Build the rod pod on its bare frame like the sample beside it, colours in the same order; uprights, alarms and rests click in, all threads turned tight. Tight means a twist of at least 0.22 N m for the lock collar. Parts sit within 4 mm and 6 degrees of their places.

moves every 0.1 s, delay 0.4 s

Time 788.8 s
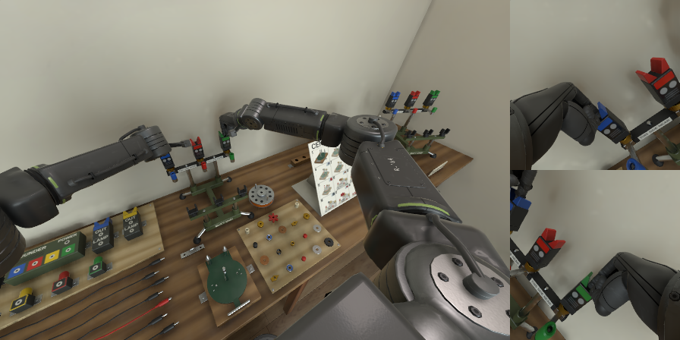C543 R473597404475593526434464566000t518537568i514543605m505537563r492534556l481532550e560559337 L424597377482594531547535419000t518463568i514455606m505464562r491467555l481467550e416552275 E470543

R501478499i501494497 L500477499i501508497
Ri500502501 Li499500500
Ri499507503 Li498497501
Ri499506502 Li499496502
Ri499504502
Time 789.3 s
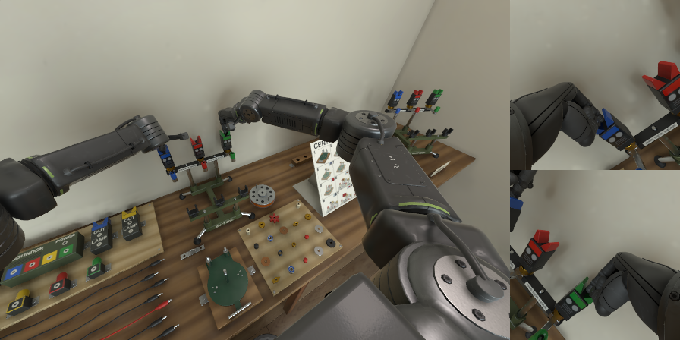C544 R473594404478595522433469567000t518537568i516533601m505537563r492534556l481532550e560557334 L424594376483595527548532418000t517464568i517465603m505464562r491467555l481467550e419549273 E470543

Ri500501501 Li500498501
Li499497501
R500498497500500500500i500501500
Ri499501500 L500498497
L500499497
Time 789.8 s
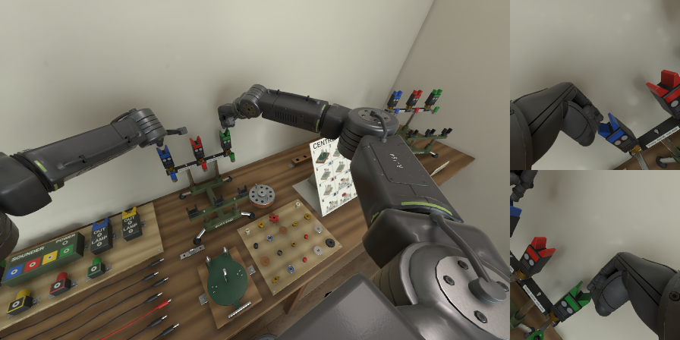C543 R473591404478595522433469567000t518537568i515540604m505537563r492534556l481532550e560555335 L424591377483595527548532418000t518463568i515462604m505463562r491467555l481467550e418547273 E470543

hold
Ri500501501
hold
hold
R506499482500503500500i500502501 L509499484500506499500
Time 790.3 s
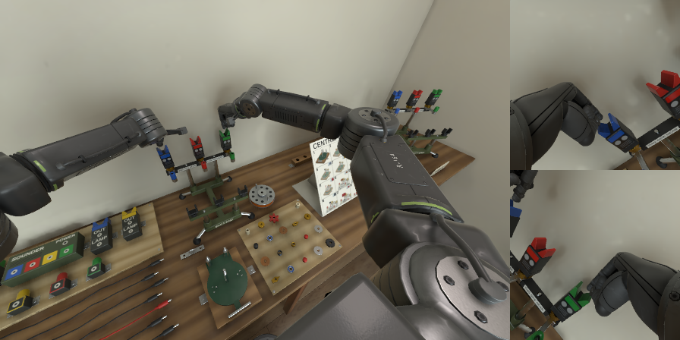C543 R473591404478595522433469567000t518537568i515538604m505537563r492534556l481532550e560555335 L424590376483595527548532418000t518463568i514460605m505463562r491467555l481467550e418546273 E470543

R513500464500505500500e527497493 L520500468500512499500
R521505443501509500500e542500488 L532504449500518499500e460490472
R526511429501511500500e546505484 L539511437500522499500e458492467
R528523423501512500500i500499500e543512483 L542524432500524499500e462501469
R528535426500512501500e536517483 L541537434500524499500
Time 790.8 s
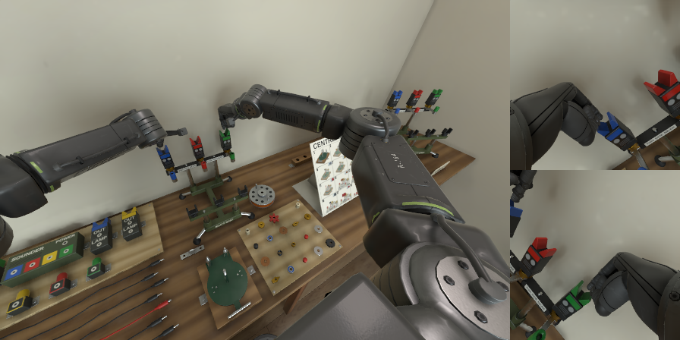C543 R474591402478595522434469568000t518537568i515540605m505537563r492534556l481532550e561555334 L425591374484595527545531417000t518463568i514460605m505463562r491467555l481467550e417546272 E470543

R525549433500511501500e528521485 L538551441500522499500
R522558440500509501500 L534558448501520499500
R518557450500507500500 L528558458501516499500
R514550460500505500500 L522550466501513500500
R509532475 L513533478
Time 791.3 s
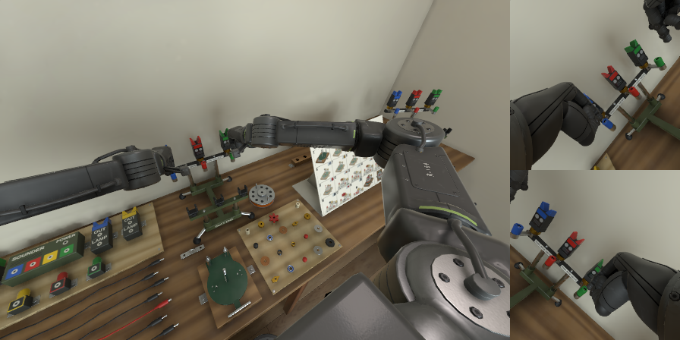C543 R485599375481594527445467577000t518537568i515540605m505537563r492534556l481532550e578557329 L441598351494595532518533407000t518463568i514460605m505463562r491467555l481467550e401544261 E470543

R504517487500502500500 L507517488500504500500
hold
R500501498
hold
hold
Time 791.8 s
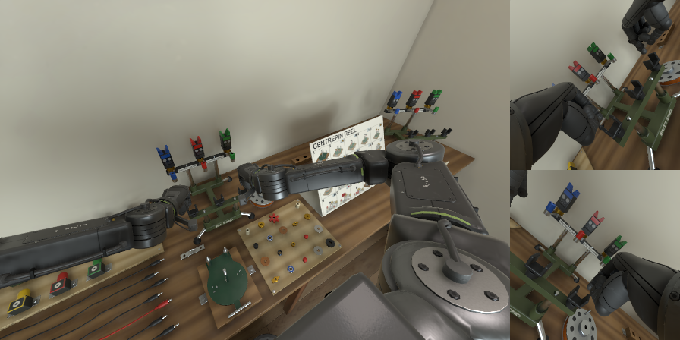C543 R491619359483594529452466581000t518537568i515540605m505537563r492534556l481532550e584567325 L451619337500594534500534406000t518463568i514460605m505463562r491467555l481467550e395559256 E470543

hold
hold
L499499500
hold
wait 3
R500500498 L500501499
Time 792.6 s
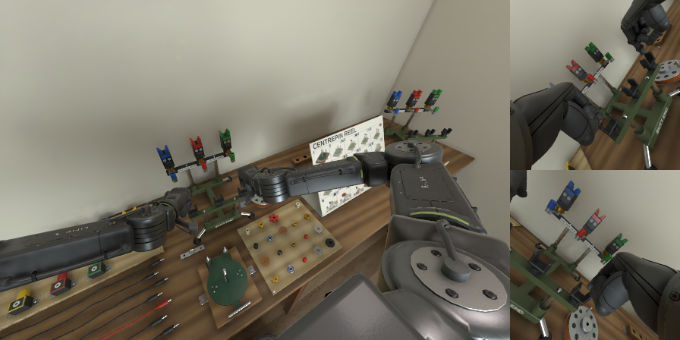C543 R491619358483594529453467582000t518537568i515540605m505537563r492534556l481532550e584568325 L452619337500594534500534406000t518463568i514460605m505463562r491467555l481467550e395560255 E470543

R500503499 L500503500
R499505499 L500506500
R499507499 L499507500500499500500
R499507499 L499507499
R500507499 L500507498
R500506499 L500506498e502502502
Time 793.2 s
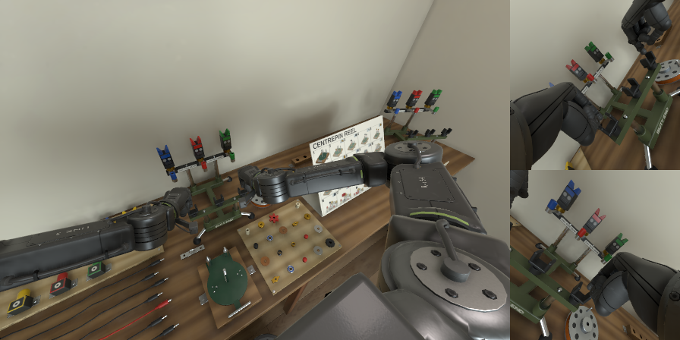C543 R491620358483594529453467582000t518537568i515540605m505537563r492534556l481532550e584568325 L452620337500594534500534406000t518463568i514460605m505463562r491467555l481467550e395560255 E470543

R500506499 L500507498
R500507498 L500507499
R500507498 L500507499
R500507498 L500507499
R500506499 L500507498
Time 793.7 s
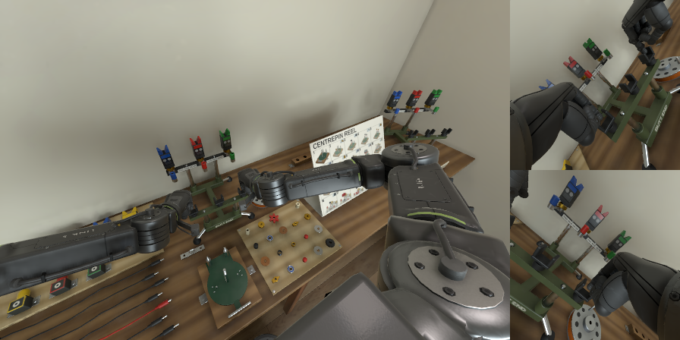C543 R491623358483594529453467582000t518537568i515540605m505537563r492534556l481532550e583569324 L451623337500594533501533406000t518463568i514460605m505463562r491467555l481467550e396563256 E470543

R500507499 L500507498
R500507499 L500507498
R500509499 L499508499
R500511500i500499500 L499511500
R500513501499500499500i500498499 L499513500i500502499
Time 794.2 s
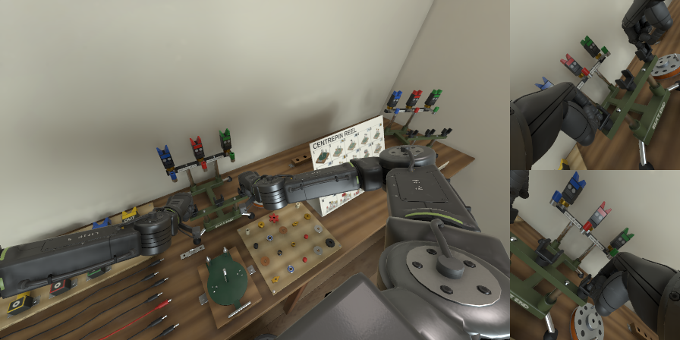C543 R491626358483594529453466582000t518537568i515540605m505537563r492534556l481532550e583571324 L452626337500594533501533406000t518463568i514460605m505463562r491467555l481467550e396564256 E470543

R500515501i500497499e496502502 L499515501
R500516501 L499515501
Ri500497499
hold
Ri501494498
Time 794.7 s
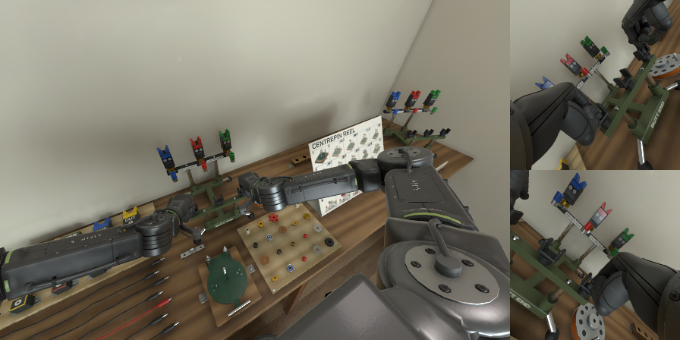C543 R491627359482594530453465581000t518537568i514542605m505537563r492534556l481532550e582572326 L451627338500594535501535406000t518463568i514457605m505463562r491467555l481467550e396566258 E470543

Li501505499
hold
Ri501493498 Li501506498
Li501508497
R500516503 L498516503
R500517503i501492497 L498517503i502511496
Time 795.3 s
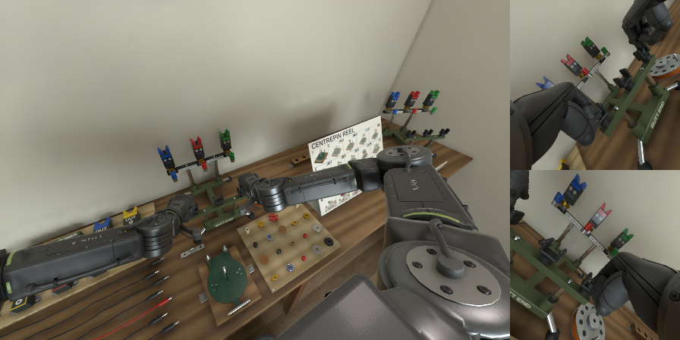C543 R491627360482593531453464581000t518537568i514543605m505537563r492534556l481532550e581571327 L451627339500593536501536407000t518463568i514456606m505463562r491467555l481467550e396567258 E470543

Ri501491497 L498518503i502513495
Li503514495
R499518504 Li503515494
Ri502489496
Ri502489496 Li500513495
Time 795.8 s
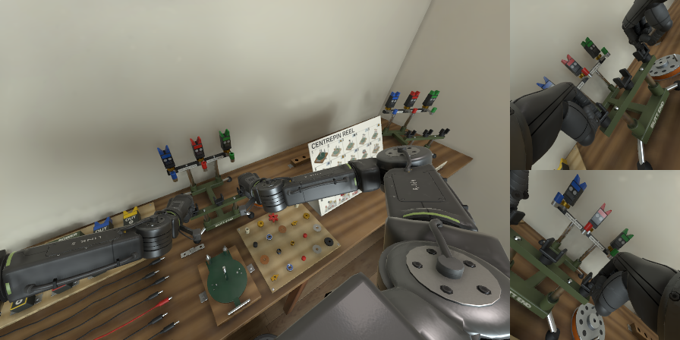C543 R491627360482593531453464581000t518537568i514545606m505537563r492534556l481532550e581571328 L451627339500593536500536407000t518463568i514454606m505463562r491467555l481467550e396567258 E470543

Ri502488496
Li499515494
Ri502487495 Li500515495
L499518502i499517493
R500518503i502487495
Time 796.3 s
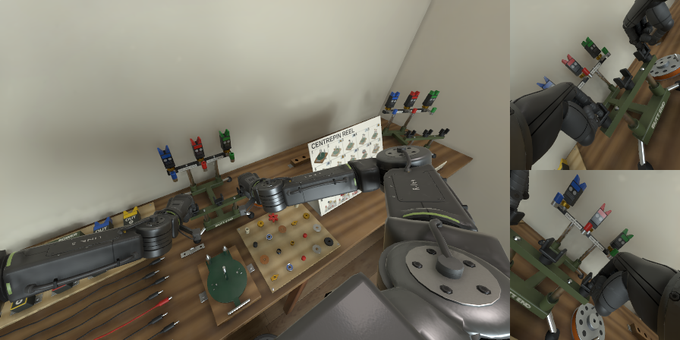C543 R490627360482593531453464581000t518537568i514544606m505537563r492534556l481532550e581572328 L451627339500593536501536407000t518463568i517454607m505463562r491467555l481467550e396568258 E470543

Ri503486494 L498519502i501517493
R500519503i503485494
Ri503485493 Li504517493
Ri503484493
Li505518492
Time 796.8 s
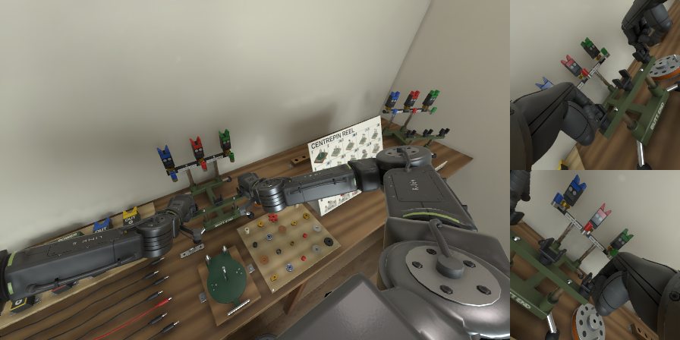C543 R490627360482593531453464581000t518537568i514543606m505537563r492534556l481532550e581572327 L451627339500593536500536407000t518463568i515457606m505463562r491467555l481467550e396568258 E470543

Li505519492
hold
Ri503484493 Li505519491
Ri503483492 Li505519491
L496520501
Ri503483492
L496521501i506520490
Ri503482492 Li506521490
hold
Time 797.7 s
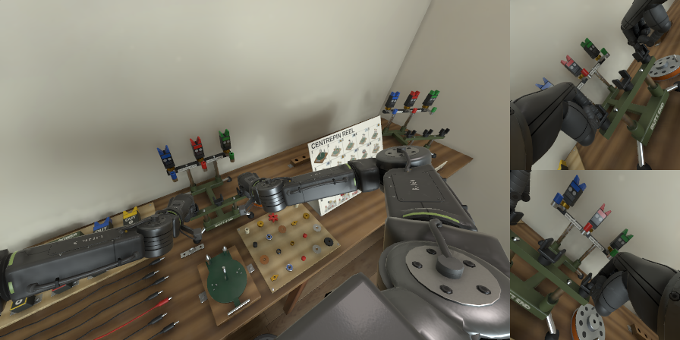C543 R490627360482593531453464581000t518537568i514543605m505537563r492534556l481532550e581572328 L451627339500593536500536407000t518463568i514457605m505463562r491467555l481467550e396568259 E470543

Ri504481491
Ri504481491
Li506521490
hold
R500518502i504481491 L496520501i507522489
R500513502i504481490 L496514501
R500507502 L496508501496500500500i507522488e500494502
R500501503496500497500 L494501502495500500500i507522488
R501495504495500496500 L493495502494500501500
R501488502i504483490 L494487500494500501500
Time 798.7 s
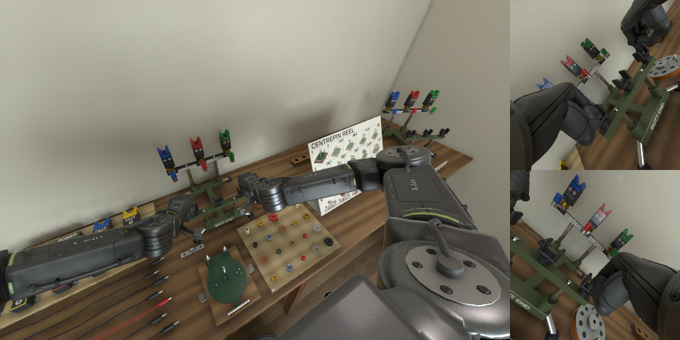C543 R490627360482593531453464581000t518537568i514542605m505537563r492534556l481532550e581572328 L451627339500593537500537407000t518463568i514458605m505463562r491467555l481467550e396568258 E470543

R501480499 L497481498i505511493
R500481497i499504503 L499480497499500500500i503506497
R500488497i498508505 Li504508495
R499496498i498509505 Li502505497
Ri499506503 Li502505497
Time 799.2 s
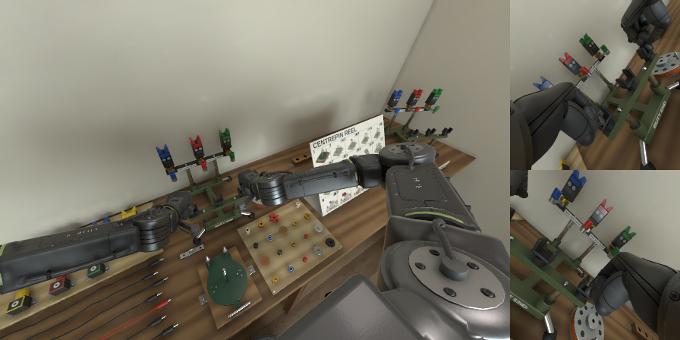C543 R491625359485595527452469582000t518536568i517526598m505537563r492534556l481532550e582569325 L451625338500595531500531405000t518463568i517473598m505463562r491467555l481467550e397562256 E470543

Li501503498
Ri499503501 Li502506497
Li501504498
Li501504498
R498500497
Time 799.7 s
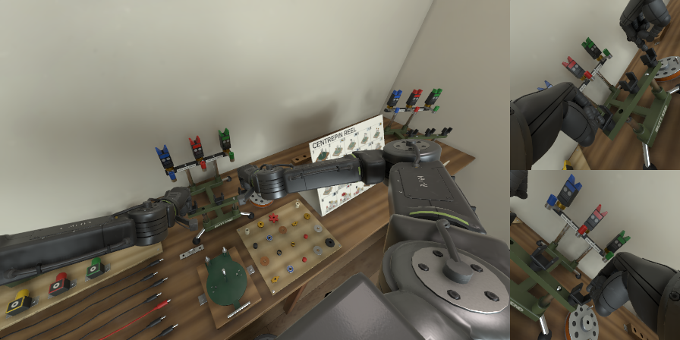C543 R491620359485595526452470582000t518537568i515536603m505537563r492534556l481532550e582567325 L451621338500595530500530405000t518464568i516469601m505463562r491467555l481467550e396559256 E470543

hold
Li501504498
Li500502499
hold
Li500501500
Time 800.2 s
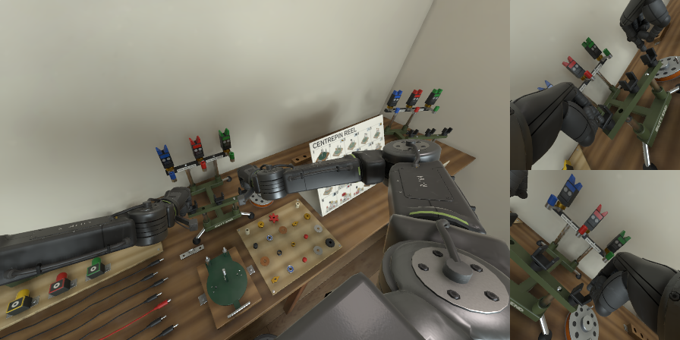C543 R491620359485595526452470582000t518537568i515538604m505537563r492534556l481532550e582567325 L451621338500595530500530405000t518464568i516468601m505463562r491467555l481467550e396559256 E470543

Li499499500
Li499498501
L498501499
L499503499i499499500
L499504499i498499500
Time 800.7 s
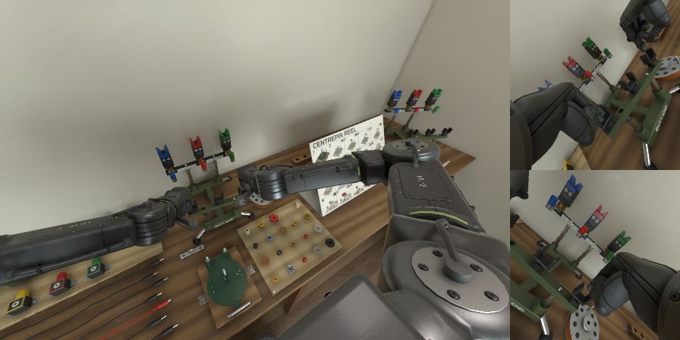C543 R491620359485595526452470582000t518537568i515538604m505537563r492534556l481532550e582567325 L451621338500595530500530405000t518463568i515465603m505463562r491467555l481467550e396559256 E470543

L500504499
L500505499i499499501
L501505499
L501505499i500498501
L501505499
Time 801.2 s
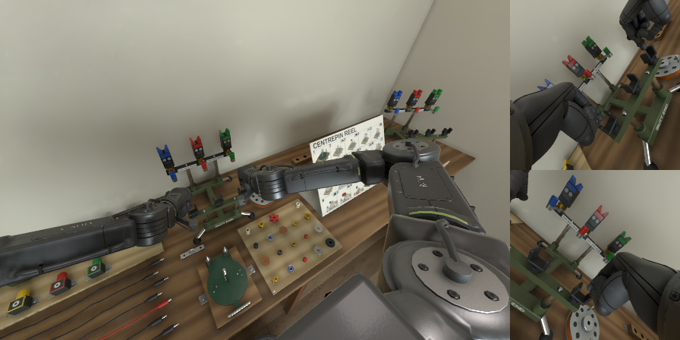C543 R491620359485595526452470582000t518537568i515538604m505537563r492534556l481532550e583567325 L451622338500595530500530405000t518463568i515463604m505463562r491467555l481467550e396560257 E470543

L500505499
hold
hold
hold
L500500498
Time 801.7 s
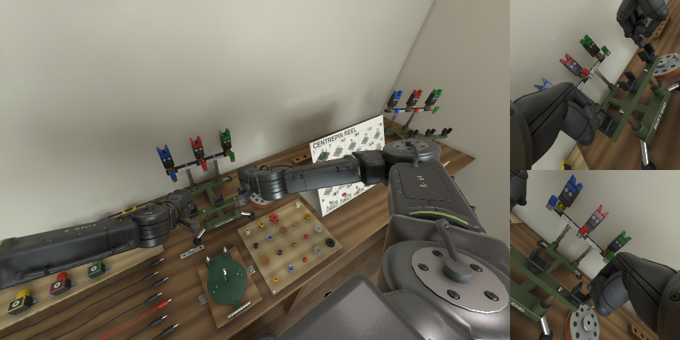C543 R491620359485595526452470582000t518537568i515538604m505537563r492534556l481532550e583567325 L451624338500595530500530405000t518463568i515460605m505463562r491467555l481467550e397561257 E470543

hold
hold
hold
L499495499
L499492498e500491501
L499491498e500491501
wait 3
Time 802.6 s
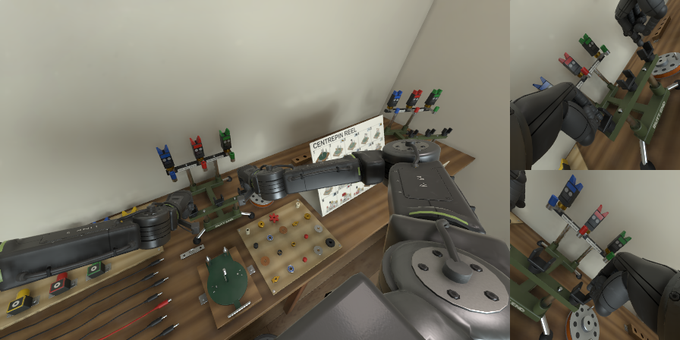C543 R491620359485595526452470582000t518537568i515538604m505537563r492534556l481532550e583567325 L451625338500595530500530405000t518463568i515460605m505463562r491467555l481467550e397562257 E470543

hold
L500494499
L500489499
L500484499
L500484498
L500488498
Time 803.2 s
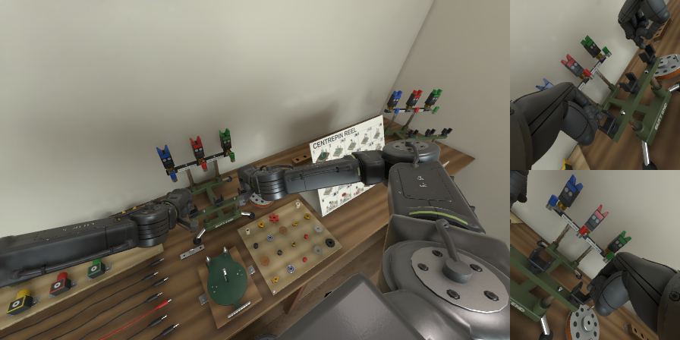C543 R491621359485595526452470582000t518537568i515538604m505537563r492534556l481532550e583567325 L451623338500595530500530405000t518463568i515460605m505463562r491467555l481467550e397560257 E470543

hold
hold
hold
hold
R494487503500499500500 L500491506498508502500
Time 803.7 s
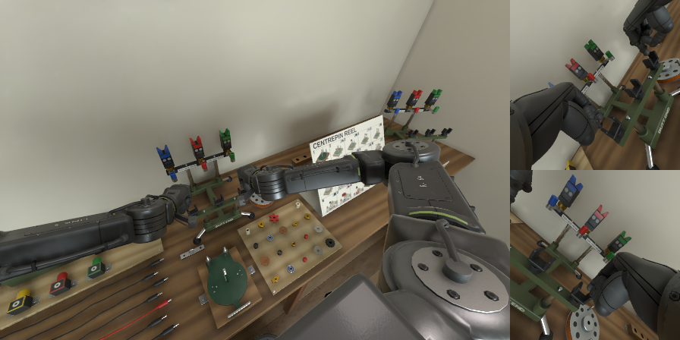C543 R491621359485595526452470582000t518537568i515538604m505537563r492534556l481532550e583567325 L451618338500595530500530405000t518463568i515460605m505463562r491467555l481467550e396557257 E470543

R487473508500498500500 L500482512495516505500
R477457516500497500500e484483511 L500473518491527507500e516442510
R470449521500495500500e478479514 L500471519488533508500e531425516
R469451522501495501500e476480514 L500474516490532506500e538427516
R472459520501495501500 L499479511493526504500e532449512
R475466517501496501500 L500484507495521503500
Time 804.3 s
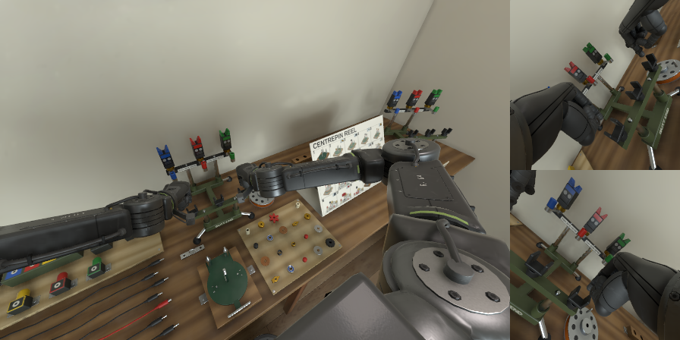C543 R490618360485595526451470582000t518537568i515538604m505537563r492534556l481532550e582566326 L451616340500596528493528404000t518463568i515460605m505463562r491467555l481467550e397553257 E470543

R475469517501496501500 L501491502495521503500
R466467523501495501500 L502505491492527503500
R456467531501493501500 L501518480490533502500
R446472538501491501500 L500527475490533501500
R443482541501491501500 L500529476492529500500
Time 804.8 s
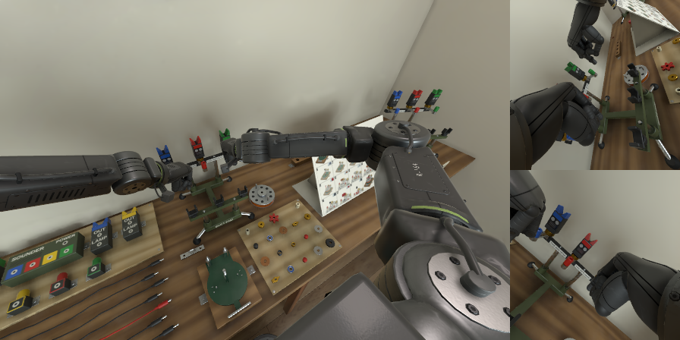C543 R478600369483595525446470579000t518537568i515538604m505537563r492534556l481532550e574559330 L451607345500599515453513412000t518463568i515460605m505463562r491467555l481467550e407530262 E470543

R449494536502492501500e445497508 L501521483495519500500
R460502529502494501500e455499504
R476504517502496501500
R489502508
hold
